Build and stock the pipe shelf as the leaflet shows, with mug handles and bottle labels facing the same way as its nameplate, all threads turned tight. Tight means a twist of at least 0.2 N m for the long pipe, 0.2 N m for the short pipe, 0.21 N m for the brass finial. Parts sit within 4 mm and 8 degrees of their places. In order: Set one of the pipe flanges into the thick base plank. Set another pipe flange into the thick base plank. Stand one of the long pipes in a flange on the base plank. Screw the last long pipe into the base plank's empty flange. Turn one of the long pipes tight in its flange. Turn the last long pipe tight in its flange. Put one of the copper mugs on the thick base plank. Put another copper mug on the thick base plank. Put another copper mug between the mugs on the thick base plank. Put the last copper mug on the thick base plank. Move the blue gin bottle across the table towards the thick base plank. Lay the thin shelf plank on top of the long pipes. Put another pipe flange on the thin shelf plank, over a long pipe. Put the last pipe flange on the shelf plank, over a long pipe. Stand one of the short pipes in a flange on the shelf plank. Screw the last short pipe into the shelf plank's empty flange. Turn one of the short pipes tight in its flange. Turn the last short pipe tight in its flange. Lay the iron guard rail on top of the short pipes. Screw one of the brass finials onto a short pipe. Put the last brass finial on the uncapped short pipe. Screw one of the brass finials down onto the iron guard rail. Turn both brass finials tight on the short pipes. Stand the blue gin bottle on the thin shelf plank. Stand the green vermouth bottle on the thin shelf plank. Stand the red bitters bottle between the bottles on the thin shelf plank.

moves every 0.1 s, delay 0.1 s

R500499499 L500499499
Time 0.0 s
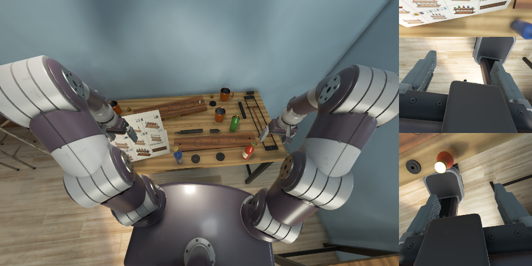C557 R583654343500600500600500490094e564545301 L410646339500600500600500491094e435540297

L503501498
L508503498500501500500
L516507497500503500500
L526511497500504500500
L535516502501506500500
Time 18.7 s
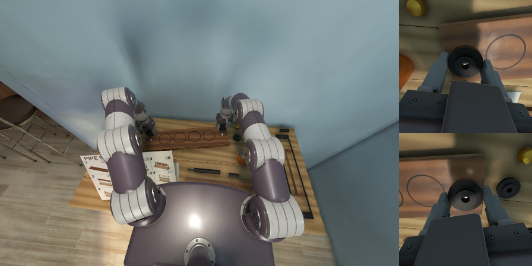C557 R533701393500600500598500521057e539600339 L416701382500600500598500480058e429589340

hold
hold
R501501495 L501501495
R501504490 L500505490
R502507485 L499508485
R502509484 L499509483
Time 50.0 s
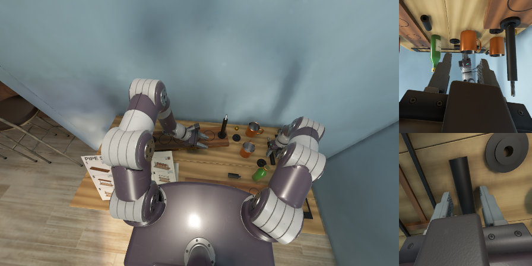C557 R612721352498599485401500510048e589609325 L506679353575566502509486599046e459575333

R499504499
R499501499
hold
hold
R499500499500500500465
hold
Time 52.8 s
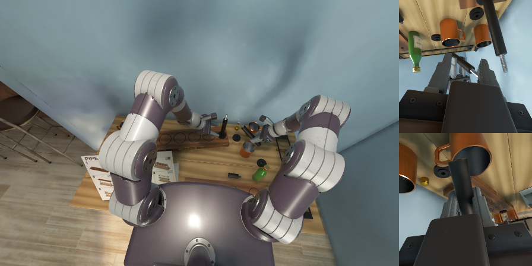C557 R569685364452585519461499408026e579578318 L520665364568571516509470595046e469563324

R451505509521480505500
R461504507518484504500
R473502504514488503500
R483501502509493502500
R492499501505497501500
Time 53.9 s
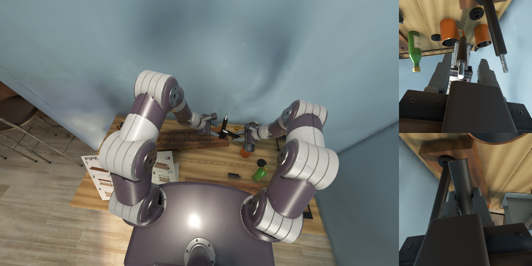C557 R548688368438573529491529405026e572585321 L520666364568571516509470595044e470563324

R499499499500500501500 L525504496
L529508497500501499500
L530512498
L523513500
L515512501
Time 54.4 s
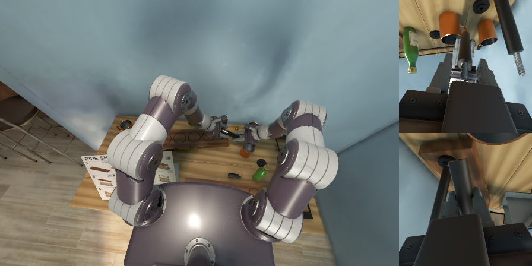C557 R548688368438573529490529405026e572585321 L533670363568571515510471595043e478568324

L509509501
L506506500
hold
hold
hold
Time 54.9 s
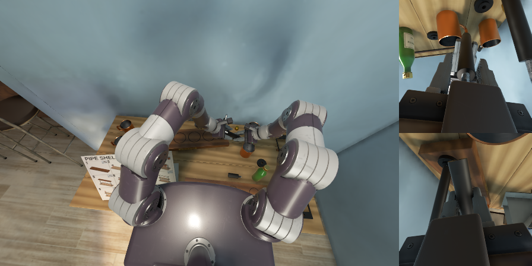C557 R548688368438573529491529405026e572585321 L539674364569571515510470595043e482573325

hold
L499499499500500500470
hold
hold
hold
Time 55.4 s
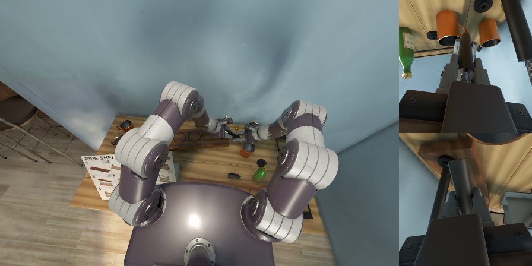C557 R548688368438573528491529405026e572585321 L539674364569571515509470595026e482573325

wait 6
R499498499500500500520
hold
hold
hold
R500498498
R502496497 L498498499
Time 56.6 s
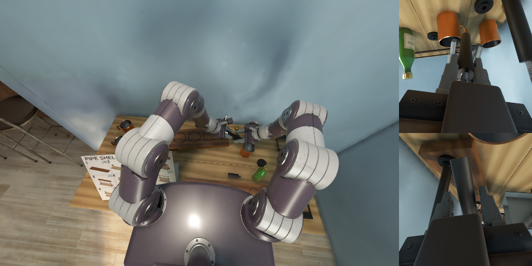C557 R548688368438573528491529405046e572585321 L539675364568572515510471595026e482573325

R506491496 L498497499
R510486494 L497496498
R513482492 L494493498
R514481492 L491491497
R512484492 L491491497
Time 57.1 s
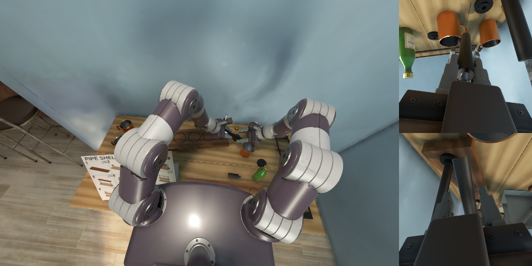C557 R552683366438573529491529405046e574581318 L538673363568571515510471595026e481572325

R508489494 L493492498
R504494497 L496494499
hold
hold
hold
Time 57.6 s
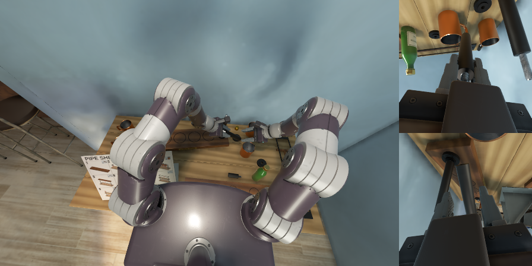C557 R557678364438573528491529405046e576577316 L535671363568572515510471595026e479569324

L499498499500500499500
R498496499 L499496498
R499490499e500491501 L499490499e501491502
R499482499e500483501 L499481499e501482503
R499475499e500476501 L499474500e500475502
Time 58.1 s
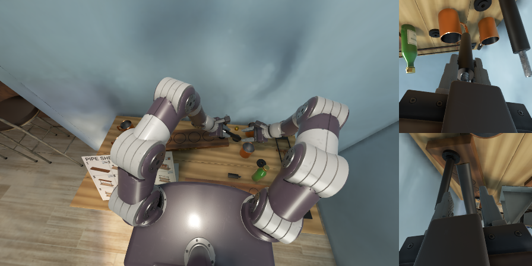C557 R557678364438573528491529405046e576578316 L535671363568571515509471595026e479570324

R499472499e500474500 L498472498e499474500
R499472499e499474500 L498471498e499474499
R499475499e500477501 L499474499e500476500
R498482499e501482502 L499481499e501482502
R499490499 L499490500
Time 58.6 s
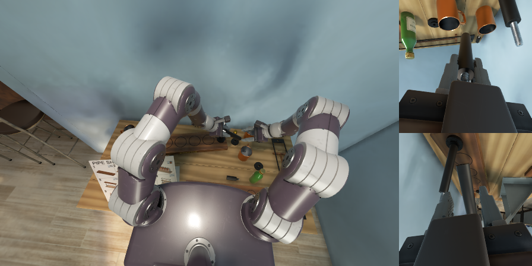C557 R557677364438573528491529405046e576577316 L535670363568571515509471595026e480569325

hold
L499498499
hold
hold
R498497500502497498500 L495498499499499500500
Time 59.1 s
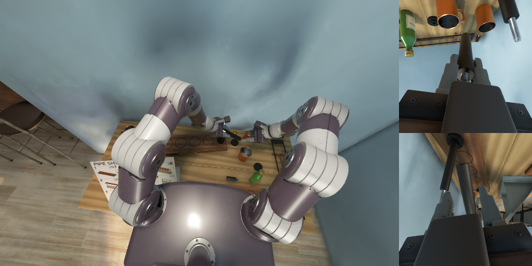C557 R557678364438573528491529405046e576577316 L535670363568571515509471595026e480569325

R496496501505492496500 L490499499498497500500
R494493503509485493500 L485500500497496501500
R493490503512479490500 L480501500496495502500
R492487505516474487500 L474502501494493503500
R491486506519471485500 L467503501492491503500
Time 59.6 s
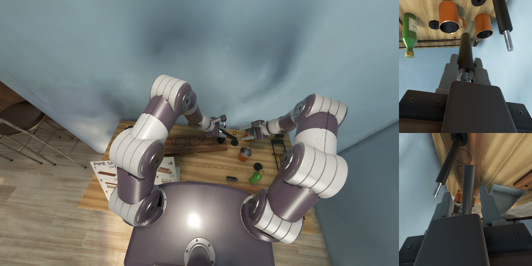C557 R555675365440576524518542411046e573574316 L529671363565574515504477597026e477567325

R491485507520468484500 L462504501491489504500
R490486508519468484503 L459504501491488505500
R490488509519468484500 L458504501490488505500
R490490509519468485500 L457504501490488505500
R489491509517466487500 L457505502490488505500
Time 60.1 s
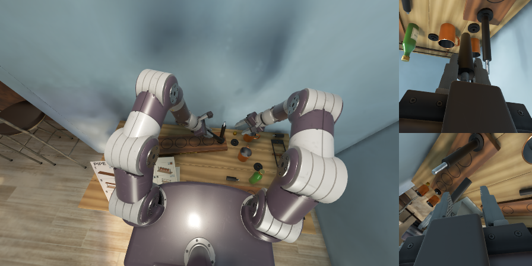C557 R550669370450584521572554456049e565568314 L509674364556582514485493599026e469564327

R488492509515464488500 L458505502490487505500
R487495510513463489500 L458505501490487505500
R487497510512463489505 L458504501492486506500
R487498510511463489500 L458505501493486506500
R487498511511464490500 L458504501493486506500
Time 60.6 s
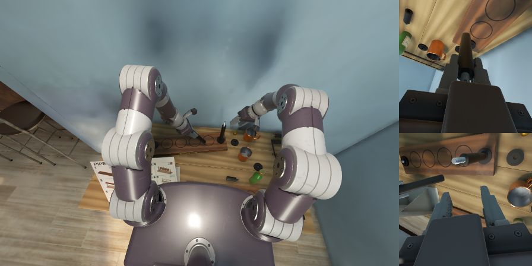C557 R544666376457590513589539526054e559569317 L487677365544589511462507592026e459563330

R487500511512463490500 L457504502493486506500
R487500511512463489500 L458505501493486506500
R488500511512464489500 L458505501493486506500
R488501511512464490500 L458504501493486506500
R490503510512463490500 L458504501494486506500
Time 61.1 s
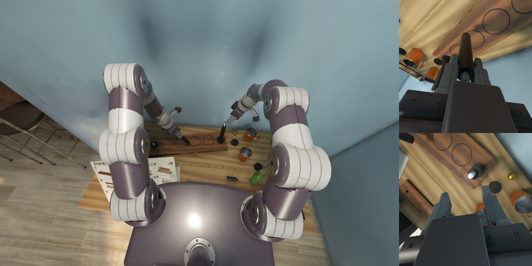C557 R538667382469595507555512583054e552572321 L465680366532594508439514578026e449562332

R492504509512463490500 L459504501494485507500
R493506507510462490500 L459504501495485507500
R494508505508462491500 L459504502496485507500
R496512503505462492500 L458504502497485507500
R498513502503461493500 L458503501497485507500
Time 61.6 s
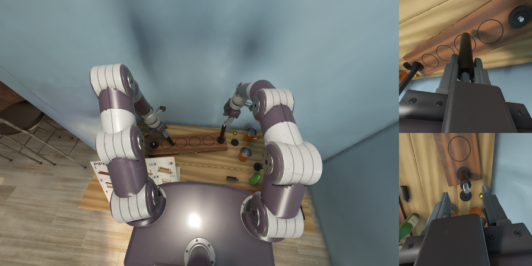C557 R533670387481598506488491599054e546576324 L443683368519598506419512558026e439564333

R499515500502460493500e494514513 L458503501497485507500e490502500
R501517499502460493500 L459504501497485507500e485508502
R502518498502461493500 L462503501497486507500e486509503
R502518498502462493500 L465502501497487506500
R502517498502465494500 L471501500498489505500
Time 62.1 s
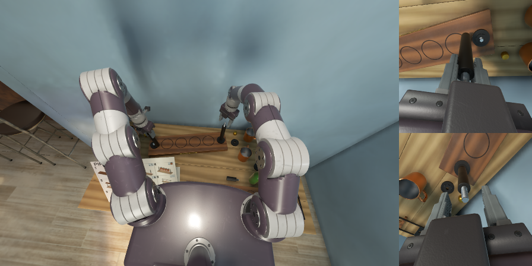C557 R533680387492600499424495565054e542583329 L422686368506600503406505534026e431568333

R502514499502471495500 L479501499498492504500
R502509499501479497500 L486500500499495504500
R502505499501486498500 L490499500500496503500
R502502499
hold
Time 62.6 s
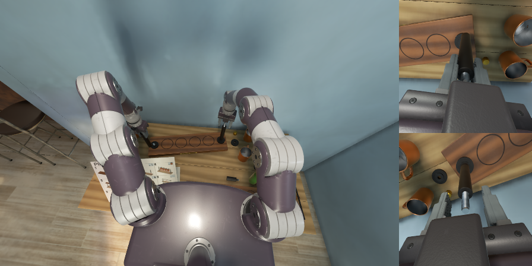C557 R534686387500600500404500528054e540588331 L413687369500600501403500523026e427570334

R501499498500500500500
L501498499
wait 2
R502499499 L502498499
R503499498 L503497499
hold
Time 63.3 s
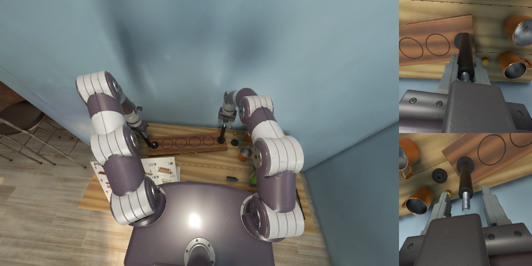C557 R534686387500600500404500528054e540588331 L413687369500600501403500523026e427570334

hold
hold
R500499499500500500496
R500501499 L501499500
R500503499501500500500 L502500501
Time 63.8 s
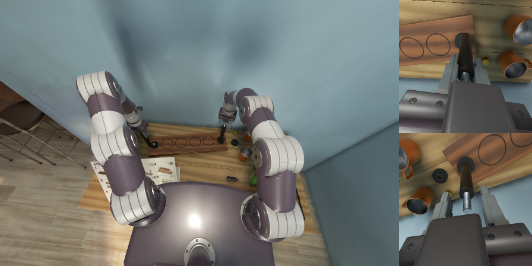C557 R534686387500600499404500528050e540588331 L413687369500600501403500523026e427570334

R500505499 L502500501
R500505499 L502499502
R500505499500500500497 L502499502499500500500
R500504499 L502500503
R501504499 L502501503
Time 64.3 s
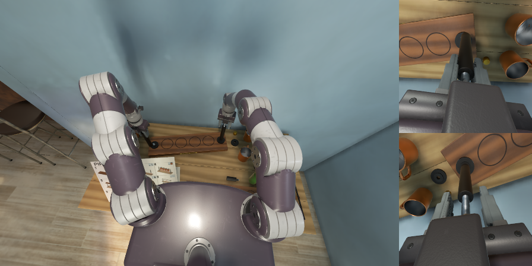C557 R534689387500600500404500528047e540590331 L414688371500600499403500523026e427572335

R501503499 L503501504
R501503498501500500497 L503500504
R501503498 L503500503
R501503499 L502501503
R501503499 L502501504
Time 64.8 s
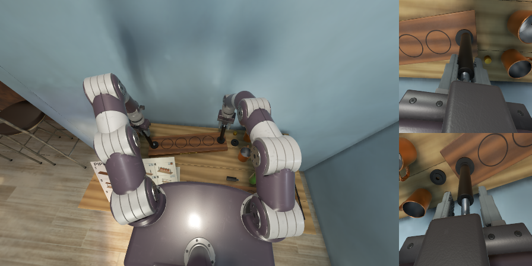C557 R534691387500600501404500528044e540591332 L415689373500600500403500523026e428574336

R501503499500500500497 L502501504
R501503498 L503501503
R501503498 L503501503
R501503499 L503500504
R501503499500500500497 L502501503
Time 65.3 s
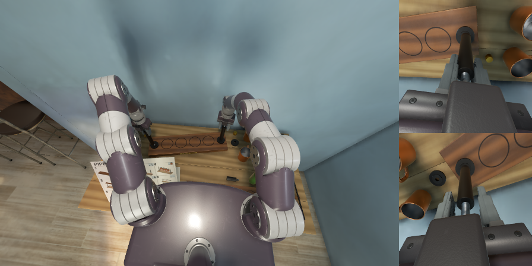C557 R534693387500600501404500528041e539593332 L415691376500600500403500523026e428576338

R501503499 L502502502
R501503498 L501503500
R501503498 L501503500
R501502498 L501504499
R501501499 L502504499
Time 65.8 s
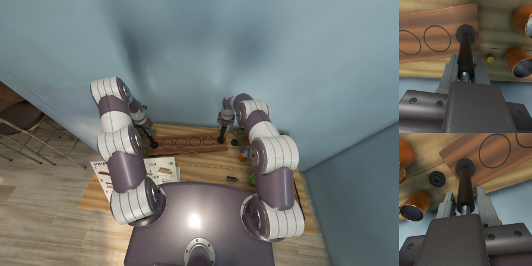C557 R534695387500600500404500528038e539594333 L416694377500600500403500523026e428578339

L501504499
L501502499
hold
hold
hold
R501499499500500500475
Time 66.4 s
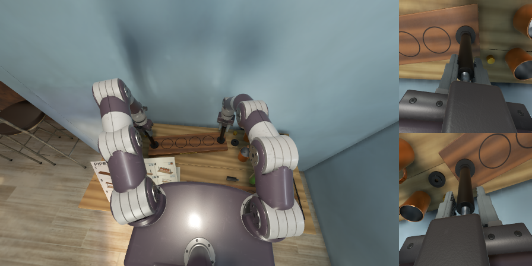C557 R534696387500600500404500528038e540595333 L416696377500600499403500523026e428580340

hold
hold
hold
R500499499500510501500 L501499500500510500500
R500499499500531501500 L501499500500530500500
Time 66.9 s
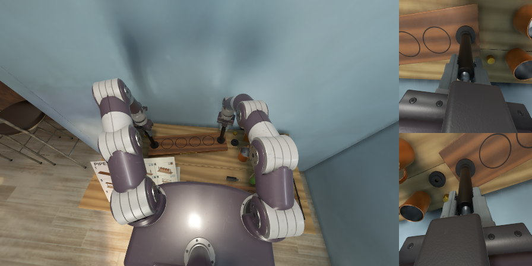C557 R534696387500600500404500530026e539595333 L416696377500600499403500524026e428580340

R500499499501548500500 L502499500500546500500
R500499499501555500500 L501499500500553500500
R500499499501555500500 L501499500500554500500
R500499499501554501500 L501499500500554500500
R500499499501554501500 L501499500500554500500
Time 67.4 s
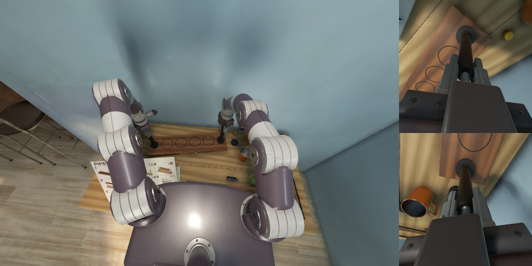C557 R534696388500600500462500593026e539595333 L416696377500600500454500589026e428580340

R500499499501555500500 L501499500500554500500
R500499499501555500500 L501499500500554500500
R500499499501556500500 L501499501500555500500
R500499499501555500500 L501499501500554500500
R500499499501555500500 L501499501500553500500
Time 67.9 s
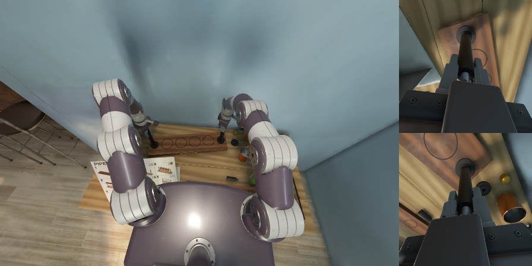C557 R534696388501600500558500582026e539595334 L416696377500600500548500588026e428580340

R500499499502556500500 L501499501500554500500
R500499499502556500500 L501499501500555500500
R500499499501555500500 L501499501500554500500
R500499499501555500500 L501499502500554500500
R500499499501555500500 L502499502500555500500
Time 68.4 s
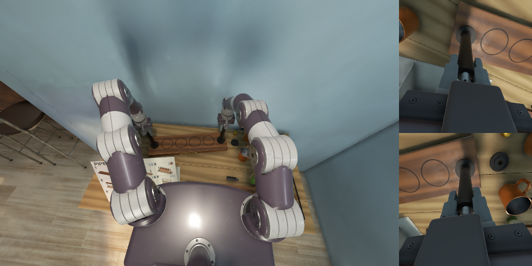C557 R534696388500600500600500495026e539595334 L416696377500600500600500510026e428581340

R500499499501555499500 L502499502500554500500
R500499499501555499500 L502499502500554500500
R500499499501555500500 L502499501500554500500
R500499499500555500500 L502499501500554500500
R500499499500556500500 L503499501499554500500
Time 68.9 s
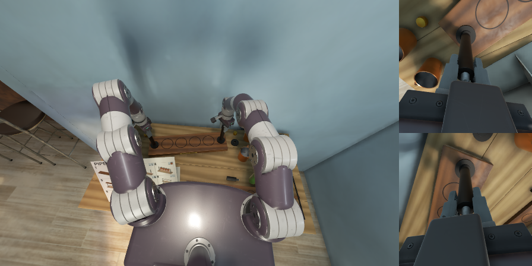C557 R534696388500600500549500413026e539595334 L415696377500600500563499423026e428581340

R500499499501555500500 L503499501499554500500
R501499499501555500500 L503499501500554500500
R500499499501555500500 L503499501500555500500
R500499499501555500500e500503498 L503499500499554500500e500502501
R500499499501556500500 L503499500499554500500
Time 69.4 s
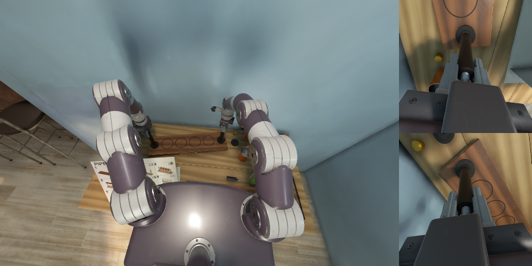C557 R534696388500600500452500412026e540595334 L416696377500600499471499404026e428581340

R500499499501555500500 L503499500499554500500
R500499499501545500500 L503499500499545500500
R500499499501525500500 L503499500499525500500
hold
hold
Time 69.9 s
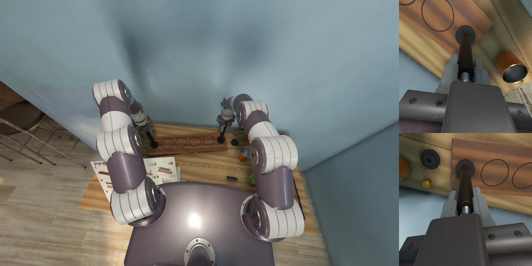C557 R534696387500600500406500465026e540596333 L416696377500600499417500445026e428581340

R500499499501499500510 L502500500499500500510
hold
R501499499
hold
R501499498500498500500 L501498497500498500500
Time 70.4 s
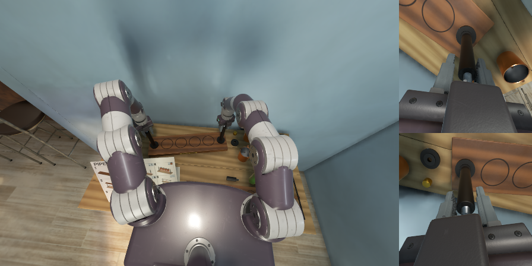C557 R534696387500600500406500465036e539595333 L416696377500600499417499445036e428582340

R501499498500480500500 L501498498500479500500
R501499499500458500500 L501499499500458500500
R501499499500446501500 L501499499500447500500
R501499499500444501500 L501499498500444501500
R501499499500444500500 L501499499500444501500
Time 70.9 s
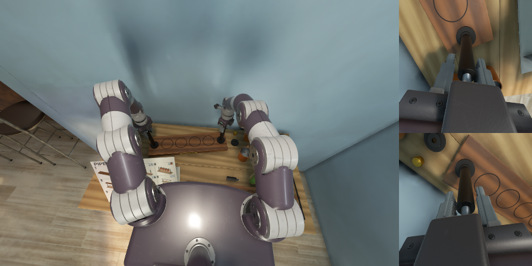C557 R534696387500600500443500418036e539595333 L416696377501600499462499407036e428581340

R501499499500443500500 L501499499501443500500
R500499498500444501500 L501499499501444500500
R500499498500443501500 L501499499500443500500
R501499498500444500500 L501498499500444500500
R501500499500444500500 L501498499500444500500
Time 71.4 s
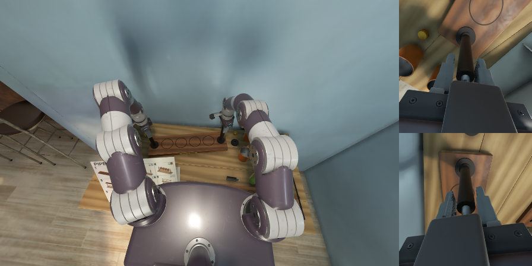C557 R534696387499600500541500409036e540595333 L416696377501600499561499420036e428581339

R501499499500444500500 L500499499500444500500
R501499499500444500500 L500499499500444500500
R501499499500444500500 L501499499500444500500
R501499498499444500500 L501498499500444500500
R501499499499444500500 L501498499500444501500
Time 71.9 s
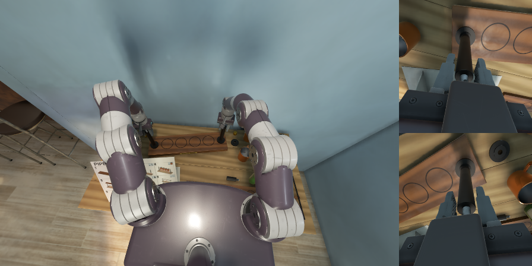C557 R534696387500600499599500487036e540595333 L416696377501600500600499510036e428581339

R501499499500443501500 L501499499500443501500
R501499499500443501500 L501499499501443500500
R501499499500444500500 L501499499501444500500
R500499499500444500500 L500499498500444500500
R500499498500444500500 L501499498500444500500
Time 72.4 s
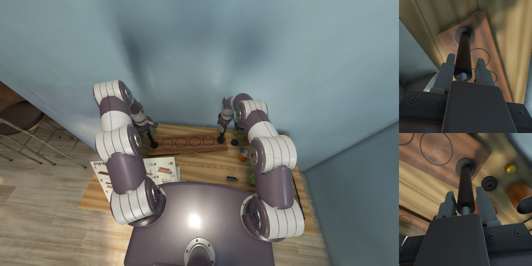C557 R534696387501600499561501579036e539595334 L416696377500600500542500591036e428581339

R501499499500444501500 L501499499501444500500
R501499499500444501500 L501499499501444500500
R501499499500444500500 L500498499500444500500
R501499499501443500500 L501498499500443500500
R501499499500443500500 L501499499500444501500
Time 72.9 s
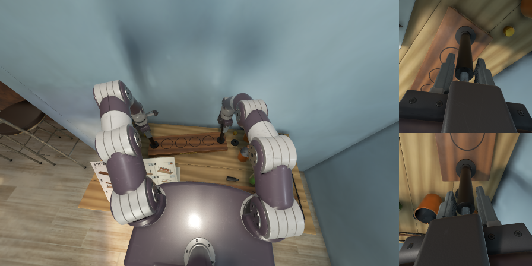C557 R534696387501600499464501593036e539595334 L416696377500600499444500583036e428581339

R501499498500444500500 L501499499500444501500
R501499499500444501500 L501499499501444500500
R501499499500446501500 L501499498501446500500
R501499499500464500500 L501499498500464500500
R500499499500486500500
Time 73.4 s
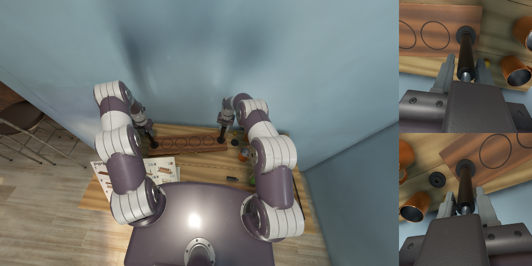C557 R534696387501600500402501522036e539594334 L416696377500600499400500500036e429582339

hold
R501499499500500500477 L500498499500500500477
Re500504496 Le500498504
hold
hold
